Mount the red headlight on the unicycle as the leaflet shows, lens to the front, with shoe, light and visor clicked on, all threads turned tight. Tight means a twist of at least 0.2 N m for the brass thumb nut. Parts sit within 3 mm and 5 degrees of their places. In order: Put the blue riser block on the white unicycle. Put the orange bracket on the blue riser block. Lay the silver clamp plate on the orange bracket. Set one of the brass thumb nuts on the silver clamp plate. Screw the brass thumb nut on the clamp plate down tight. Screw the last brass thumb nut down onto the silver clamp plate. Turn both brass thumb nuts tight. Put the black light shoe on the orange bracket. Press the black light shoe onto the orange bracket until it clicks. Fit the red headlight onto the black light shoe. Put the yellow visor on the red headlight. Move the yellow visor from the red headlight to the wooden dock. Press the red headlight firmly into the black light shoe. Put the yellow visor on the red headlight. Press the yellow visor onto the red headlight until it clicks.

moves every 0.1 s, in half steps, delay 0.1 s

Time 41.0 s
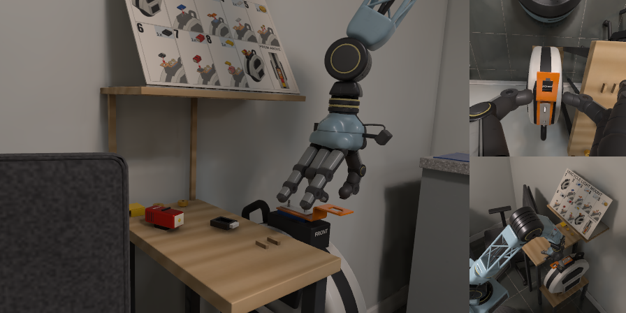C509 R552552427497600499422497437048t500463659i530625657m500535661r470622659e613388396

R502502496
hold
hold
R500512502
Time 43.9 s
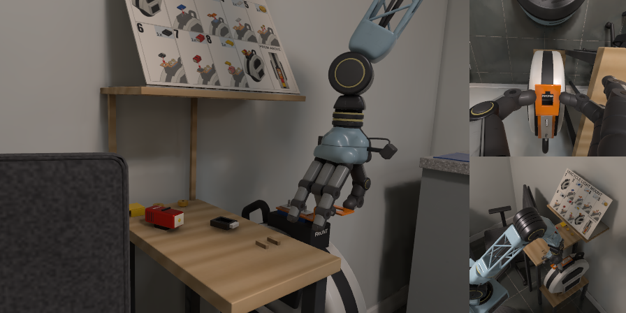C509 R554559426499600498422498437038t500468658i530605671m500530660r470607671e610391399

Rt500502499i500499500m500497499
R500500498t500500499i500498501m500499500
Rt500499500m500501500
Rt500499500
Rt500499500m500501500
Rt500498500m500501500
Rt500495501m500505501
Rm500504501
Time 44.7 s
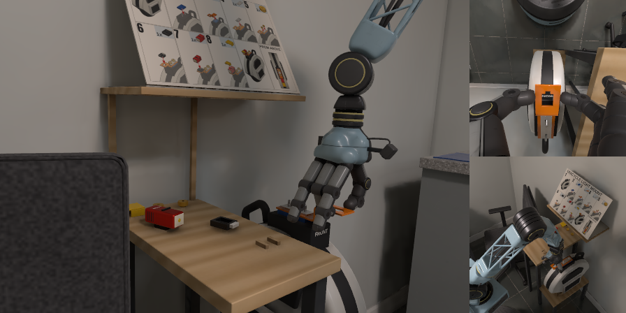C509 R554559426499600498422498437042t500467658i530605671m500532660r470607671e610391399

Ri500507496m500503500r500506496
Rt500499500i500513492r500512492
R500484500i500515490r500513490
R500464500t500501499i500513489m500499499r500512490
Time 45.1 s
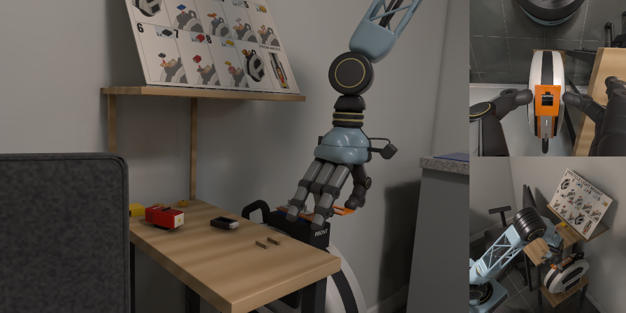C509 R554559426499600498422498437049t500463659i530612667m500535661r470613667e610391399

R492454501498514496500t500504499m500495499
R480458503497536490500t500505499
R461472507493558487500m500495500
R451486509491572485500t500502500m500496500
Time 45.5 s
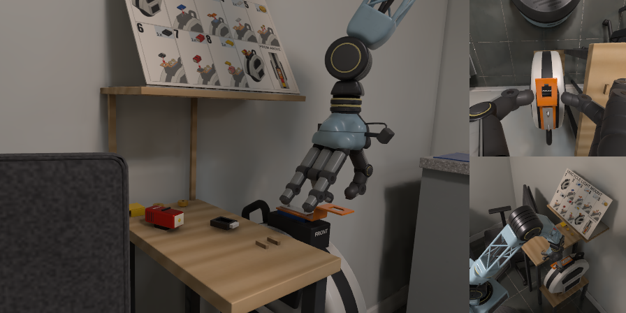C509 R553551426502600497415500447043t500465658i530620661m500532660r470621661e611388394

R447498513489580487500t500502500m500499500
R439502514489582491500t500504500i500504497m500497499r500502498
R437506514490582499500t500502500i500505495m500499500r500504497
R435508514492582503500i500504496m500497499r500503497
